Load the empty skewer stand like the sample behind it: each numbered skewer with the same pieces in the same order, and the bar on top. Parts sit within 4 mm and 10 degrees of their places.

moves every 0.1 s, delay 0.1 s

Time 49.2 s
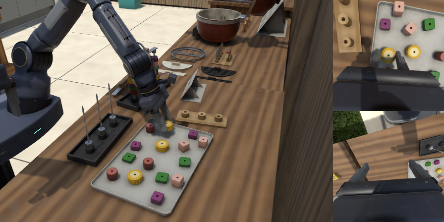C532 R404595387500600500549500587110e327530400 L498645460539591485464500407039e433548516

L472451504
L469452505
L467454506
L466455506
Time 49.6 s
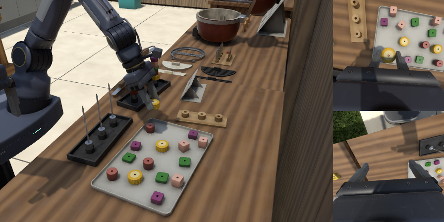C532 R404595387500600500549500587110e327530400 L486625461540591485464500407039e420538524

L466457505
L468460504
L476473504
L483484503
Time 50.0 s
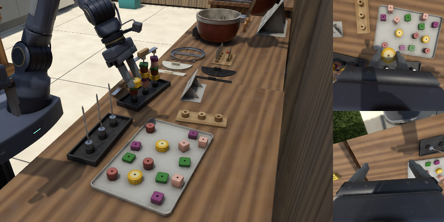C532 R404595387500600500549500587110e327530400 L473607464540591484464500407039e406531532

L492494502
L497498501
hold
hold
L488495505
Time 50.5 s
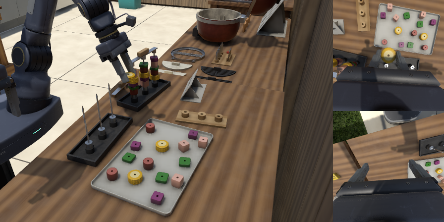C532 R404595386500600500549500587110e327530400 L470605464539591485464500407039e402530534

L475493510
L462498515
L457507516
L470513511
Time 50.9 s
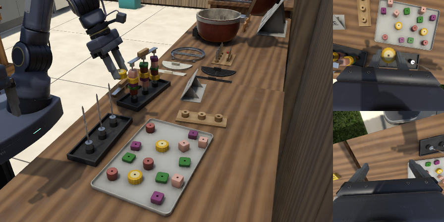C532 R404595387500600500549500587110e327530400 L460604468539591485464500407039e395529539

L486514506
L496509502
L498503501
hold
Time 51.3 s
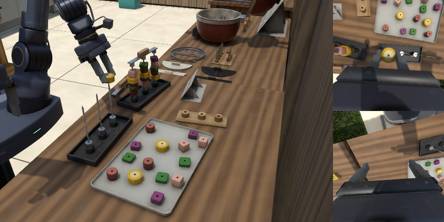C532 R404595387500600500549500587110e327530400 L452608471539591485464500407039e390529542

hold
L500500501
L501502501
L500509501
L499517500
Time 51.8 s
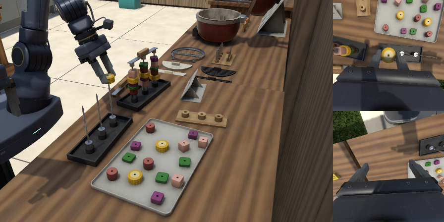C532 R404595387500600500549500587110e327530400 L453609471539591485464500407039e390529542

L499528500
L499537500
L499540501
L499541501
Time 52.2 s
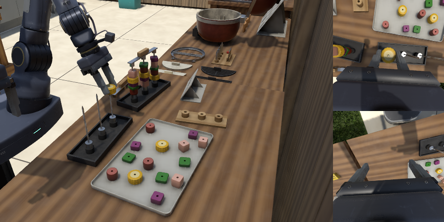C532 R404595387500600500549500587110e327530400 L453619471539591485464500407039e395529539

L499540501
L499539501
L499527500
L498514500
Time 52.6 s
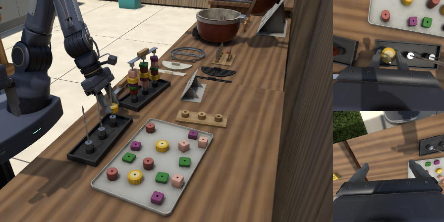C532 R404595387500600500549500587110e327530400 L453639471539591485464500407039e406531531

L498505501
hold
hold
L500499500
L500499500500499500514
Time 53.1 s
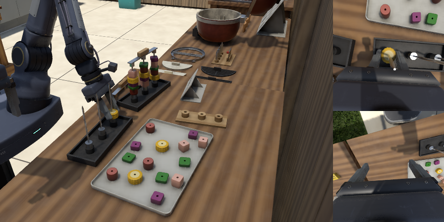C532 R404595387500600500549500587110e327530400 L452643471539591485464500407039e408532529

hold
L499499500500500500500
hold
hold
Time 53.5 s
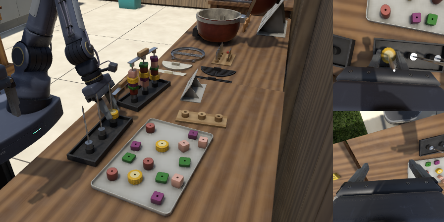C532 R404595387500600500549500587110e327530400 L452643471539591485464500407043e408532529

hold
L500497501
L500484501
L502467500
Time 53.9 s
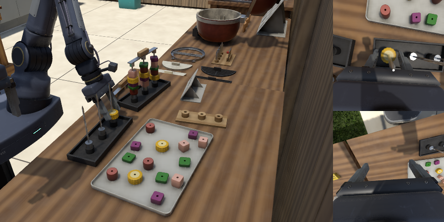C532 R404595386500600500549500587110e327530400 L453642471539591485464500407053e408532529

L507452498500499500500
L515447497500497500491
L528461494500495500500
L541482491500494500500
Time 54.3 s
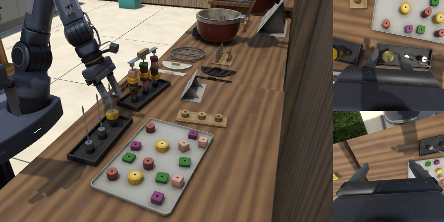C532 R404595387500600500549500587110e327530400 L455627471539591485466500406053e399530536

L550505489500493500500
L551523489500492499500
L542538492500493499500
L531546494500495499500
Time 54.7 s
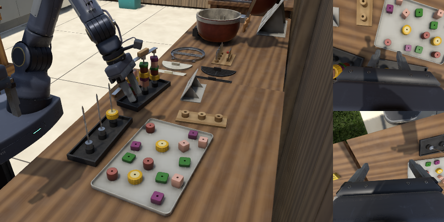C532 R404596386500600500549500587110e327530400 L476624466540591490476500403044e412534528

L517541497
L506528499499499499500
L500515501
hold
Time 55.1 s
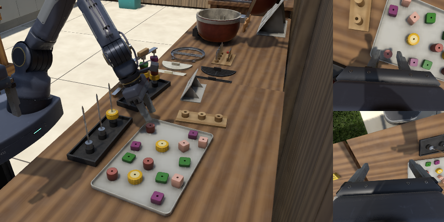C532 R404595387500600500549500587110e327530400 L485640464541591492481500402044e424540519

hold
L499499500
L499501500
L499512500
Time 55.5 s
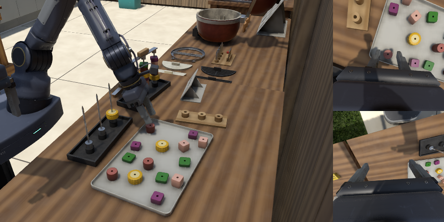C532 R404595387500600500549500587110e327530400 L485642464541591492481500402044e424540519

L499524500
L499524500
L499517501500500500483
L499509501
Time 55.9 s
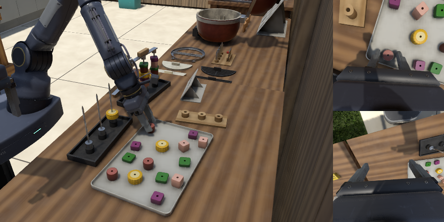C532 R404596386500600500549500587110e327530400 L485650464541591492481500402044e427543515

L499504500
hold
hold
hold
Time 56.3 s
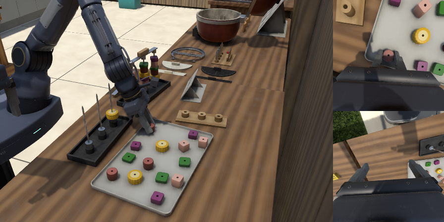C532 R404595387500600500549500587110e327530400 L485652464541591492481500402030e428544514

hold
L499499500500500500497
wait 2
L499483501
L496465502
L488449503500502499500
L479442505500503500500
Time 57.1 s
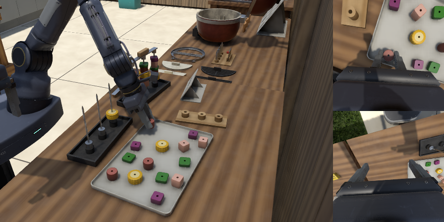C532 R404595386500600500549500587110e327530400 L484645464541591492481500402030e425541517

L470441507500505500500
L462445509500506500500
L457450509500506500500
L454453510500507501500
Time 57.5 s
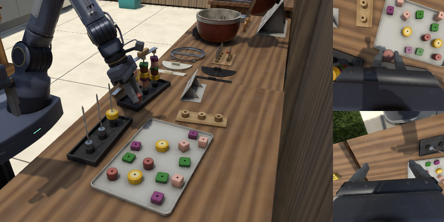C532 R404595387500600500549500587110e327530400 L473621467541590489474500403030e409532530

L457464509501507501500
L462476508501506500500
L475494505
L489509502500501501500
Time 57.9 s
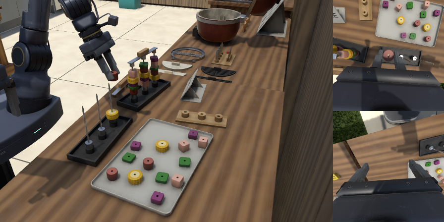C532 R404595387500600500549500587110e327530400 L455605471540590485465500406030e391529542

L497510501
hold
hold
hold
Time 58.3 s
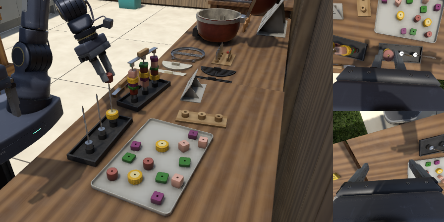C532 R404596386500600500549500587110e327530400 L452608471539591485464500407030e390529542

L500507501
L500518501
L500533500
L499545500
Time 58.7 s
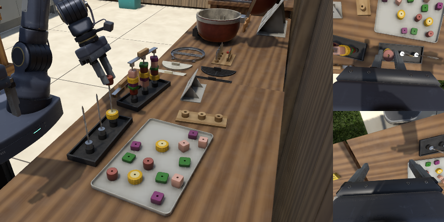C532 R404595387500600500549500587110e327530400 L453610471539591485465500407030e391529542

L499552501
L499549501
L498534501
L498515500
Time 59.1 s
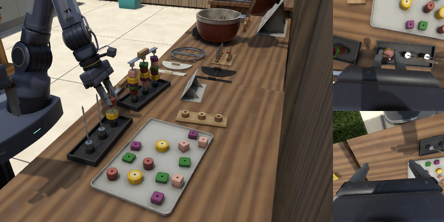C532 R404595386500600500549500587110e327530400 L453633471539591485465500406030e402530534

L499505500
hold
L499499501
hold
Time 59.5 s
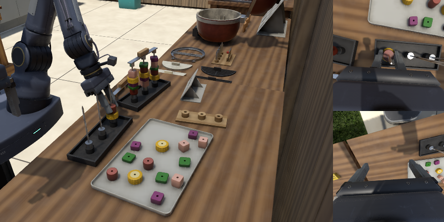C532 R404595387500600500549500587110e327530400 L452637471539591485464500407030e405531532

L499499501500500500514
hold
hold
hold
hold
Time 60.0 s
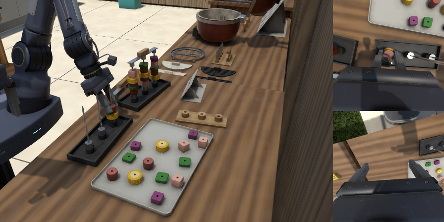C532 R404595387500600500549500587110e327530400 L452637471539591485464500407030e405531532

hold
L499497500
L500485500
L503471499
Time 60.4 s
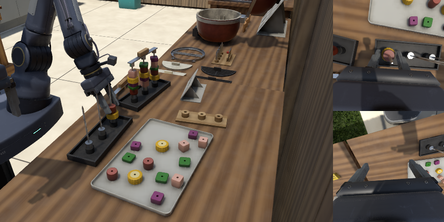C532 R404595387500600500549500587110e327530400 L452637471539591485464500407044e405531533

L510463494
L517465488500499500500
L529480481500498500500
L539498474500498500500
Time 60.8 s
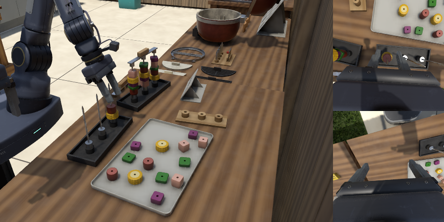C532 R404595387500600500549500587110e327530400 L457623469539591485465500406044e400530536

L544508467500498500500
L545510462500497499500
L541511458500497499500
L537511454499497499503
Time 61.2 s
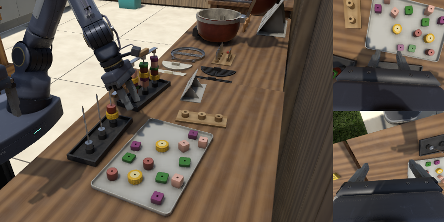C532 R404596386500600500549500587110e327530400 L475625455539591487468500405044e416535523

L531511450499497499500
L527511447500497499500
L521511445500498499500
L516511444499498499500
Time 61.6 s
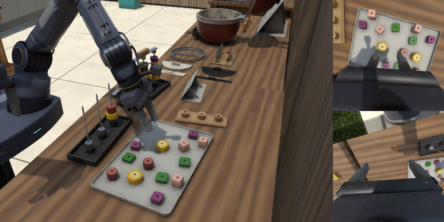C532 R404595386500600500549500587110e327530400 L489630433540591489473500404047e430547503

L512515446499497499500
L508519453
L504521469500499499500
L502520486
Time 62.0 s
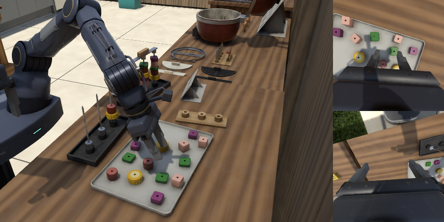C532 R404595386500600500549500587110e327530400 L495637411540591490476500403047e435561483

L500513496
hold
hold
hold
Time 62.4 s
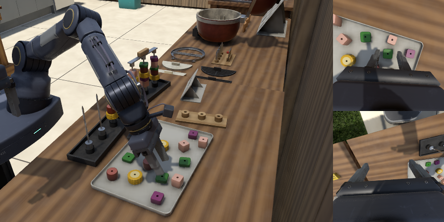C532 R404595386500600500549500587110e327530400 L495643407541591490476500403047e435566478

hold
hold
L500499502
hold
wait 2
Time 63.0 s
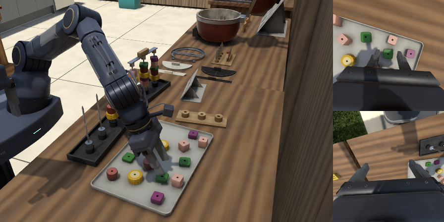C532 R404595386500600500549500587110e327530400 L495642407541591490476500403047e435566479

L500512501
L500524501500499500500
L500525501
L500517501500500500485
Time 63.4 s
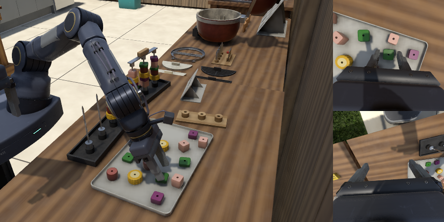C532 R404596386500600500549500587110e327530400 L495649407541591491477500403047e436568478

L500509501
L499504501
L499500501
hold
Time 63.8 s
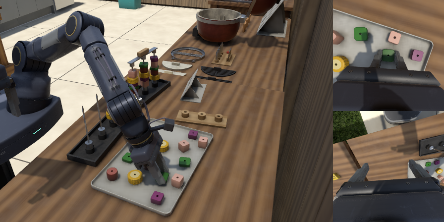C532 R404595386500600500549500587110e327530400 L496653407541591491477500403034e437570477

hold
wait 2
L497486504
L493473510
L485463521500501499500
